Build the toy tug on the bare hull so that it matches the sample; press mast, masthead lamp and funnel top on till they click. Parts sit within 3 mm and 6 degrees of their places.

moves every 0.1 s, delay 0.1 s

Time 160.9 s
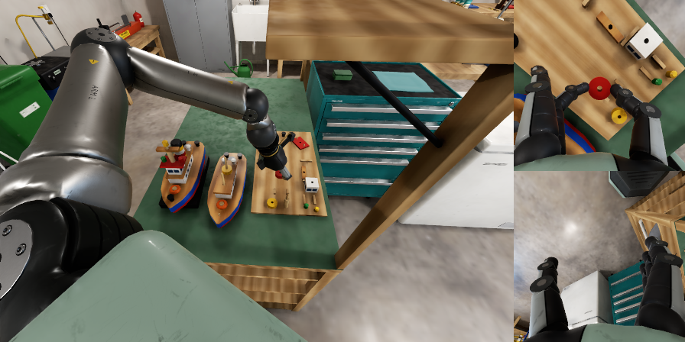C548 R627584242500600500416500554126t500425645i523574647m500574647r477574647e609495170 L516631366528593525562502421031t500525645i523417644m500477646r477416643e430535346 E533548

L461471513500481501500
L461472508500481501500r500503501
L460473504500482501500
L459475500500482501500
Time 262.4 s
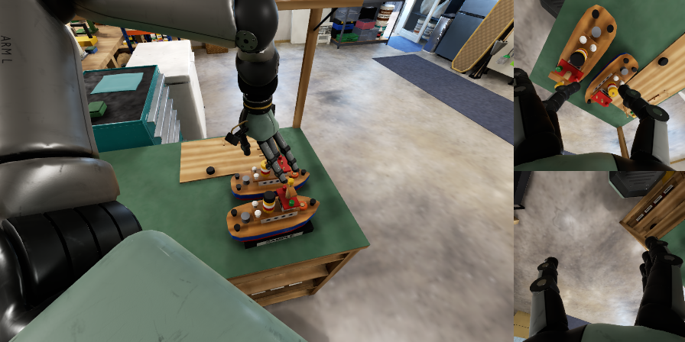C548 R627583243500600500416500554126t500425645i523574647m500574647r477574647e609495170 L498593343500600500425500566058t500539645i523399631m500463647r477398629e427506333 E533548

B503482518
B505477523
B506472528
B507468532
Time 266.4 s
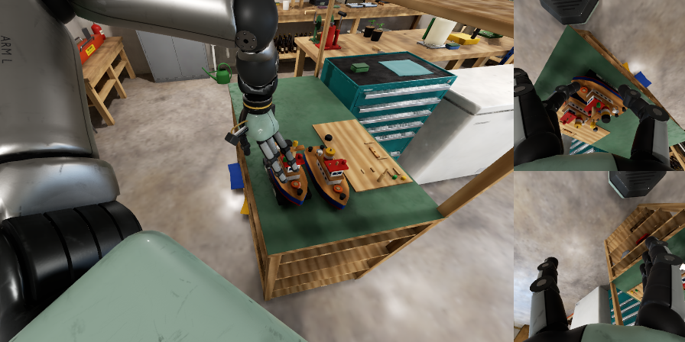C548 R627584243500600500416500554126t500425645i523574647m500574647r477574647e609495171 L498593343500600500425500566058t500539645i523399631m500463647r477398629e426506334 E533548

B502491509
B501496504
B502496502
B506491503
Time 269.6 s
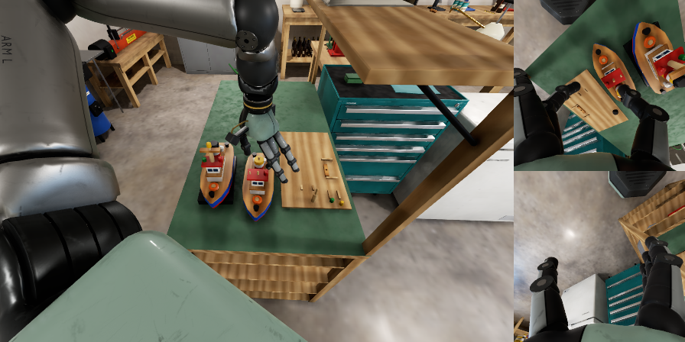C548 R627584243500600500416500554126t500425645i523574647m500574647r477574647e609495171 L498593343500600500425500566058t500539645i523399631m500463647r477398629e426506333 E533548

E496500
E481499
E462498
E453497
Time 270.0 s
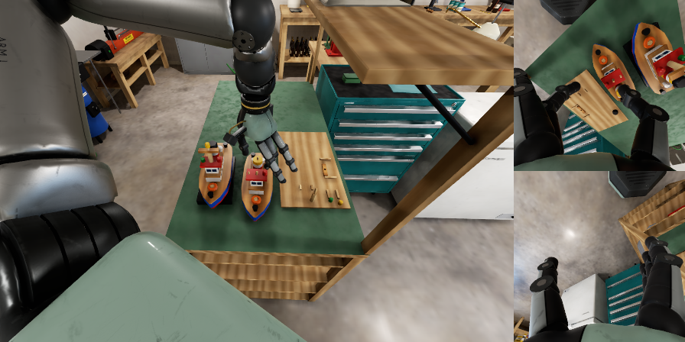C548 R626583245500600500415500552126t500425645i523574647m500574647r477574647e610495173 L496593343500600500424500565058t500539645i523399631m500463647r477398629e424506332 E532548

E463497
hold
hold
hold
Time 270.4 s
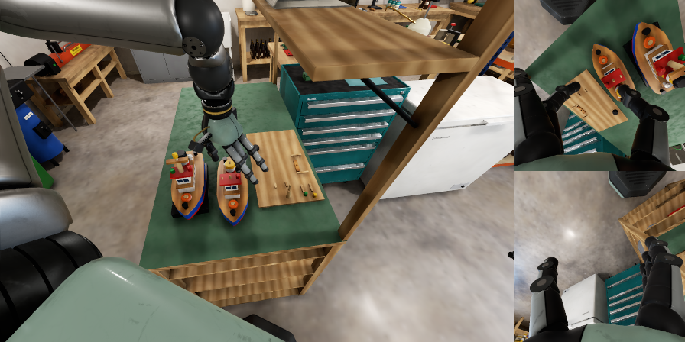C547 R622584266500600500407500537126t500425645i523574647m500574647r477574647e618495192 L477593340500600500414500551058t500539645i523399631m500463647r477398629e408507318 E522547

hold
hold
hold
L500508501t500499500m500501500
L501517505500498500500t500495500m500505500
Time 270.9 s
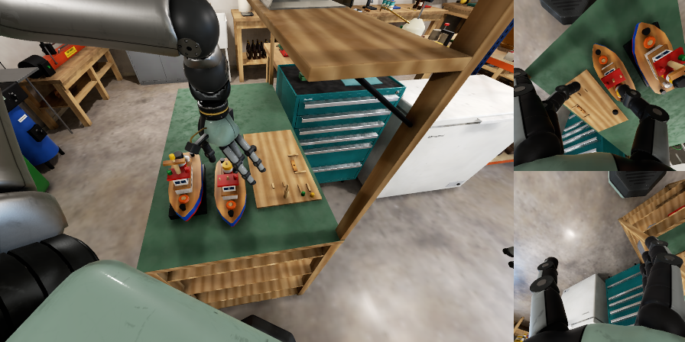C547 R622584267500600500407500537126t500425645i523574647m500574647r477574647e618495193 L476594340500600500414500550058t500539645i523399631m500463647r477398629e408507317 E522547

L504526514499495500500t500492500m500508500
L507531524499492500500t500489500m500511500
L511531533498489500500t500488500m500512500
L515528537498487500500t500497499m500504499e531512519
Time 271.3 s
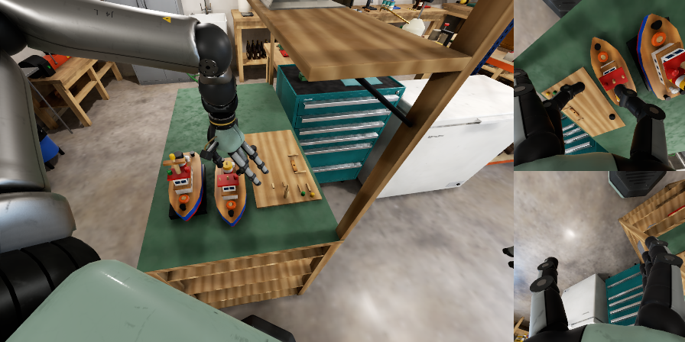C547 R622584267500600500407500537126t500425645i523574647m500574647r477574647e618495193 L480607351500600498408501540038t500529645i523399631m500474647r477398629e415513325 E522547

L518525537498485500500t500493498i500501500m500509497r500502502
L520521536498484500500t500497500i500499499m500502500r500499500
L522519533498483500500t500499500i500498498m500500501
L524518529498483499500t500496499i500498498m500505499r500501501
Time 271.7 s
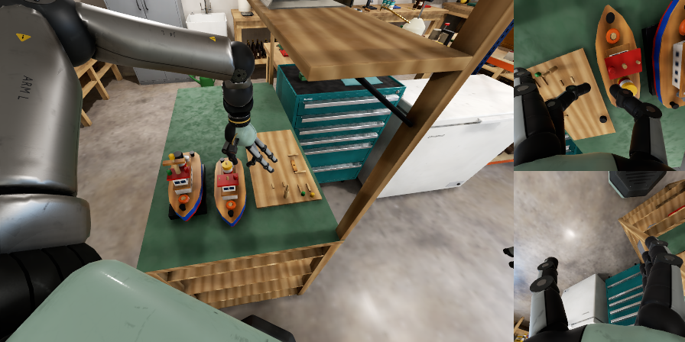C547 R621584267500600500407500537126t500425645i523574647m500574647r477574647e618495193 L488617367500600493401501516029t500525645i523401632m500478646r477398629e430520333 E522547

L527516524498483499500t500499500i500497497m500500501r500500499
L528515519498483499500m500501500r500499499
L529515514498483499500t500496500i500497497m500505499r500500499
L531515510498483498500t500500501i500496496m500500501r500497498
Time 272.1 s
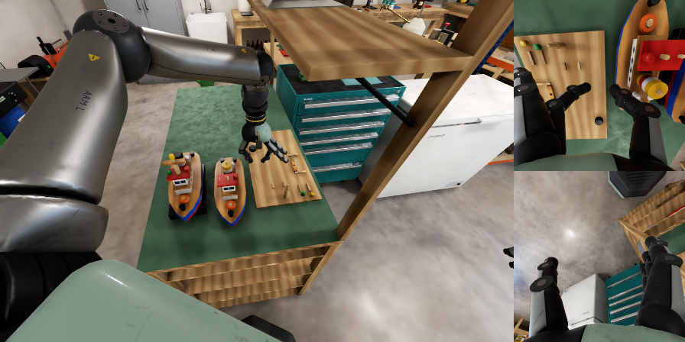C548 R621584267500600500407500537126t500425645i523574647m500574647r477574647e618495192 L499624375502599490400502493026t500523644i523402633m500480646r477400632e442526336 E522547

L533514506498483498500t500499500m500502500e532517503
L534514502498484498500i500498498m500497501
L535515497498484498500
L537517492498483498500i500495496
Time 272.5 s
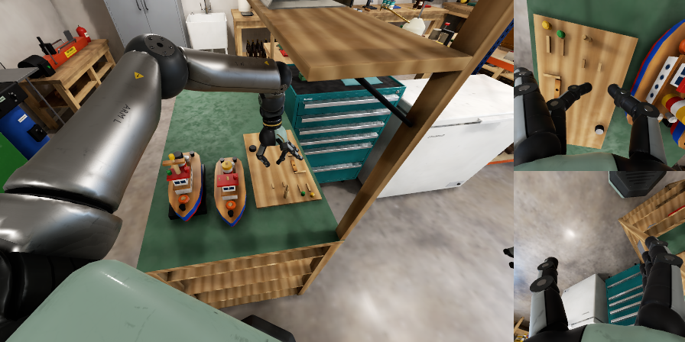C547 R621584267500600500407500537126t500425645i523574647m500574647r477574647e618495192 L516632378508599487406503465024t500522644i523403634m500480647r477398629e458536338 E522547

L538517487498483498500
L539519483498484498500
L539522481498485497500
L536524480499486497500i500498498
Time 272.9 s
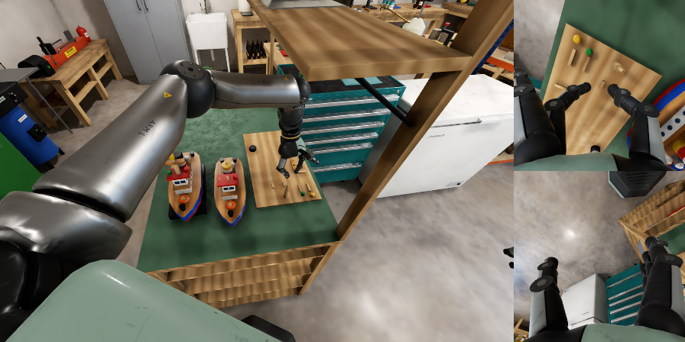C547 R621584267500600500407500537126t500425645i523574647m500574647r477574647e618495192 L532639373513598486416503445025t500522644i523399631m500480647r477398629e465544338 E522547

L526524483499490498500
L516521488500494499500e513514497
L508515493500497499500i500498498
L502510496500499499500
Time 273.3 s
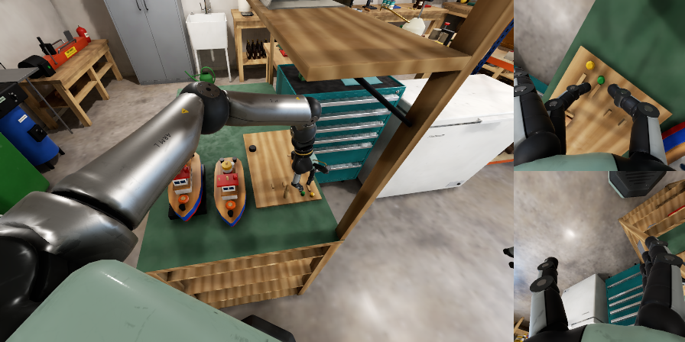C547 R621584267500600500407500537126t500425645i523574647m500574647r477574647e618495192 L543649366517598487425504434025t500522644i523399631m500479647r477398629e472552336 E522547

L499504499i500497497
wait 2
L498499499
hold
L498502499
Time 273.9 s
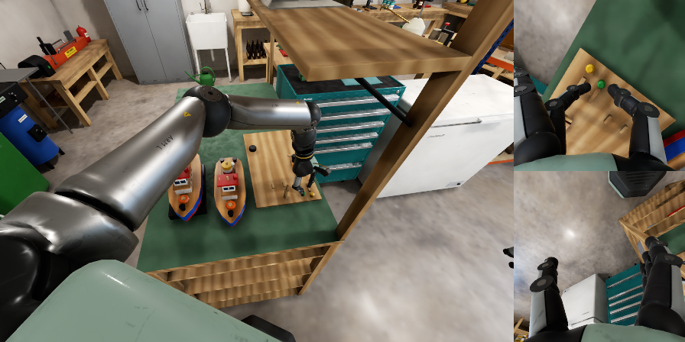C547 R621584267500600500407500537126t500425645i523574647m500574647r477574647e618495192 L543651366517598487425505434025t500522644i523399631m500479647r477398629e472554336 E522547

L497505500
L496508500
L497509499501499500500
L497510499
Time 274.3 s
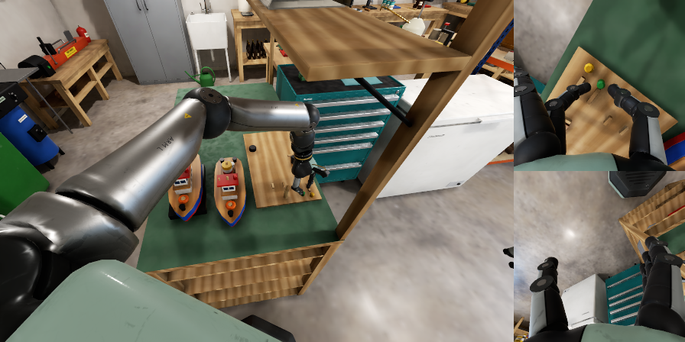C547 R621584267500600500407500537126t500425645i523574647m500574647r477574647e618495192 L542654366517598487425505434025t500522644i523399631m500479647r477398629e472556336 E522547

L498508499
L499505499
L499503499
L498502499
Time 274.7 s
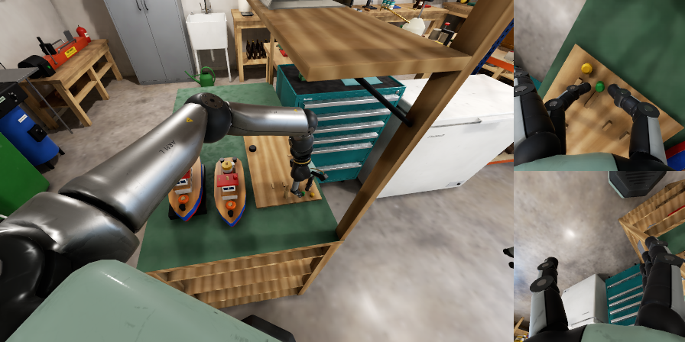C547 R621584267500600500407500537126t500425645i523574647m500574647r477574647e618495192 L542657366517598488425505434025t500522644i523399631m500479647r477398629e472558336 E522547

hold
hold
hold
L499499500t500498501i500498498m500504500
Lt500496501m500505500
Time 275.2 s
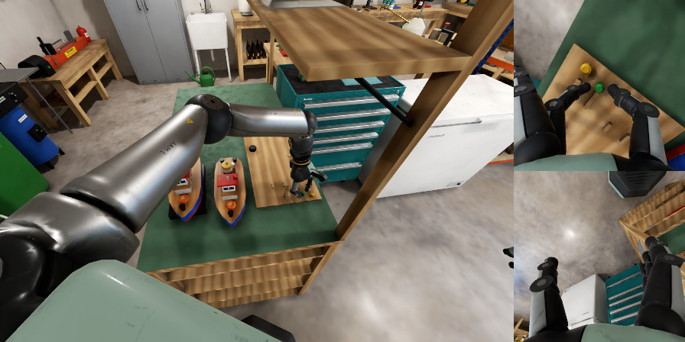C547 R621584267500600500407500537126t500425645i523574647m500574647r477574647e618495192 L542658366517598488425505434025t500522644i523399631m500479647r477398629e472558336 E522547

L499499499m500505500
Lt500495500m500505500
Lt500494500m500505500
Lt500494500m500505500
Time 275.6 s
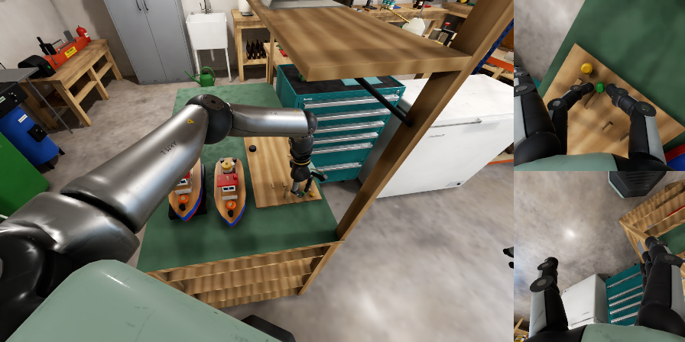C547 R621584267500600500407500537126t500425645i523574647m500574647r477574647e618495192 L542658367517598488425505433016t500518645i523400632m500485647r477398629e472558336 E522547

Lt500499500m500501500
Lt500497498i500498498m500506497r500501501
Lt500494497i500501501m500511495r500506505
Lt500492497i500505504m500512495
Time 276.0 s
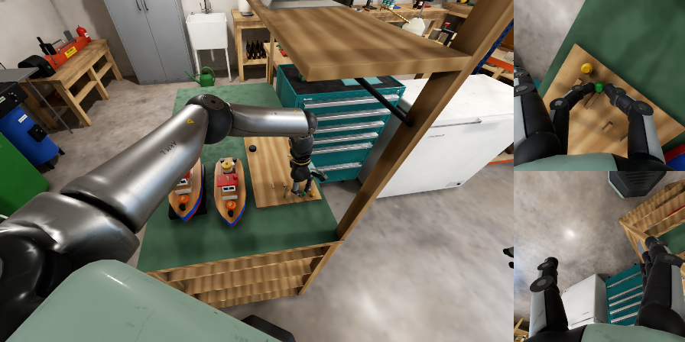C547 R621584267500600500407500537126t500425645i523574647m500574647r477574647e618495192 L542658367517598488425505434012t500516646i523400632m500486647r477398629e473558336 E522547

Lt500492497i500506505r500506505
Li500507505r500506505
Li500506504r500506505
Lr500507505
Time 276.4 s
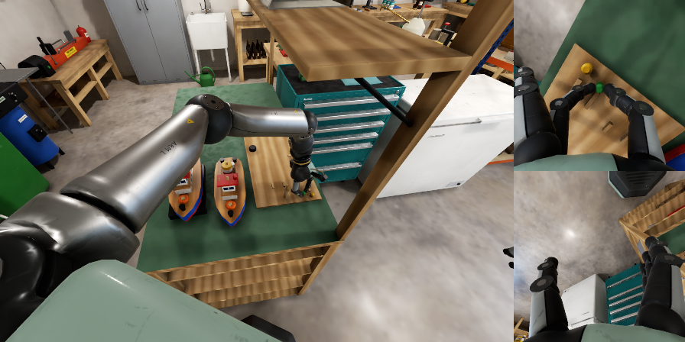C547 R621584267500600500407500537126t500425645i523574647m500574647r477574647e618495192 L542658367517598488425505434010t500515645i523408638m500487646r477405636e473558336 E522547

Li500505503r500506504
Li500506503
Li500506503r500504502
Li500505503r500504502
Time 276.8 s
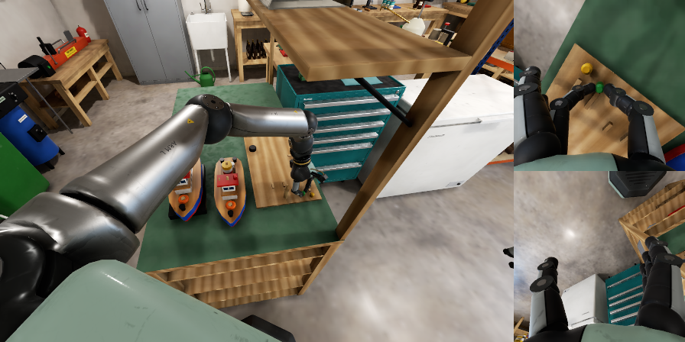C547 R621584267500600500407500537126t500425645i523574647m500574647r477574647e618495192 L542658367517598488425505434010t500515645i523413641m500487646r477411640e473558336 E522547

Li500506503r500504502
Lr500504502
L498494499500501500500i500503501r500504502
L497486498i500502501r500504502
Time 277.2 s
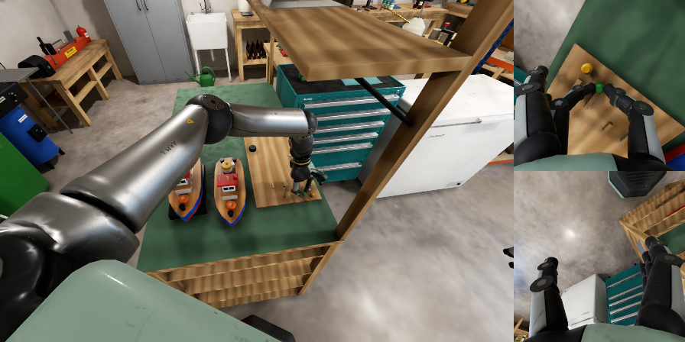C547 R621584267500600500407500537126t500425645i523574647m500574647r477574647e618495192 L542657366517598488425505434010t500515645i523421645m500487646r477417643e472558336 E522547

L492480491500504500500
L482476479500509500500r500503501
L474475472500513500500e468478508
L469475469500516500500e468477505
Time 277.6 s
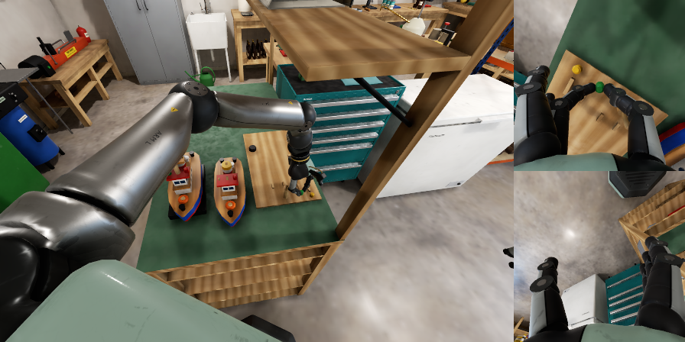C548 R621584267500600500407500537126t500425645i523574647m500574647r477574647e617495192 L537649360516598487419505441010t500515645i523422645m500487646r477421645e466553338 E522547

L468478470499517500500e468480504
L468480473499517500500e470483502
L468482477500518500500e474483500
L467483481499517501500
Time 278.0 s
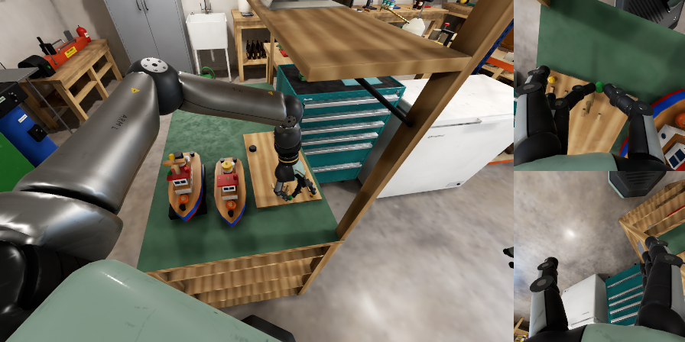C547 R621584267500600500407500537126t500425645i523574647m500574647r477574647e618495193 L524640348513598483407506463010t500515645i523422645m500487646r477422645e451543340 E522547

L466483485499517501500
L467485488499517500500
L466485492500517500500
L465486495500518500500
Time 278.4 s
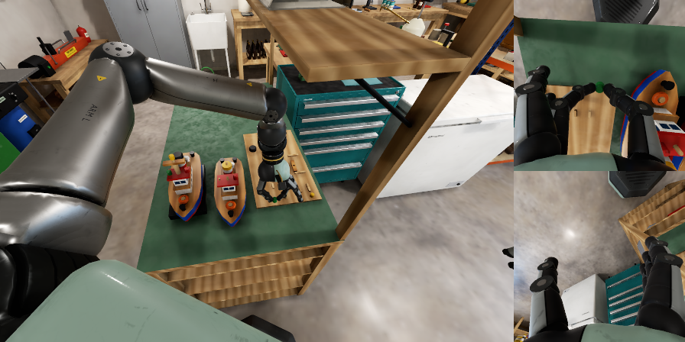C547 R621584267500600500407500537126t500425645i523574647m500574647r477574647e618495193 L510633342508598480401505489010t500515645i523422645m500487646r477422645e439537339 E522547

L466486499499517501500
L467487503499517501500e485486494
L466488507500517501500e485485493
L465488510500517500500
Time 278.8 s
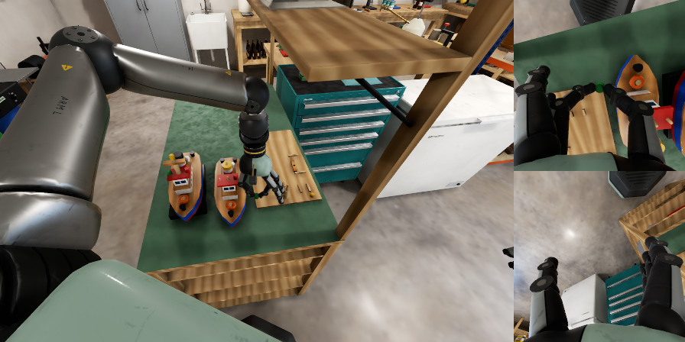C547 R621584267500600500407500537126t500425645i523574647m500574647r477574647e618495193 L495627342502598479401505516010t500515645i523422645m500487646r477422645e429531336 E522547

L465489513500517500500
L465490517500517501500
L464492522500517501500
L465494525500517500500
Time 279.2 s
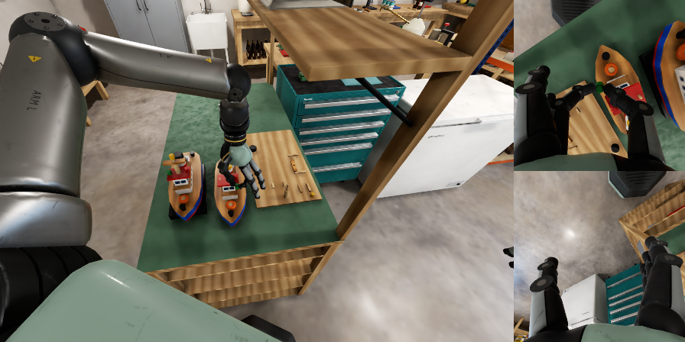C547 R622583267500600500407500537126t500425645i523574647m500574647r477574647e618495193 L480623349496598479409505540010t500515645i523422645m500487646r477422645e422526333 E522547

L468497524500515500500e498493497
L474500521501513501500
L482503515501509501500
L490505508501505500500
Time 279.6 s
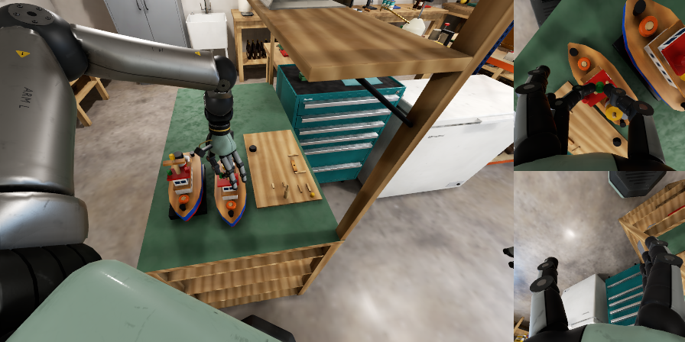C547 R622584267500600500407500537126t500425645i523574647m500574647r477574647e618495193 L467623359492598480419505559010t500515645i523422645m500487646r477422645e420524331 E522547

L496504503
L498502500
L499500499
hold
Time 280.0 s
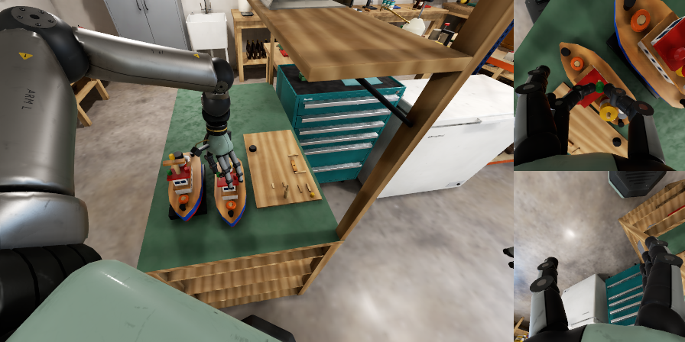C547 R621584267500600500407500537126t500425645i523574647m500574647r477574647e618495193 L465624360491598481421505561010t500515645i523422645m500487646r477422645e419525332 E522547

hold
hold
L500499499
L501499499
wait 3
